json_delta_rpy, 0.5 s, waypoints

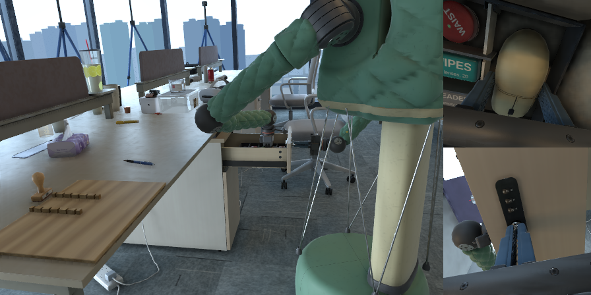R 450 -251 605, 87 49 0, 0 0 -100, 4. L 547 -133 555, -1 0 -100, -49 87 0, 64. Base. Camera -412 1295 1140, 64 -71 -29, -75 -66 -5

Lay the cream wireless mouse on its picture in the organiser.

{"right": {"position": {"x": -0.1, "y": -0.8, "z": -0.4}, "rotation": {"roll": 0.0, "pitch": 0.0, "yaw": -0.2}, "grip": 0.00}, "left": {"position": {"x": -0.2, "y": 0.3, "z": 15.5}, "grip": 0.71}}
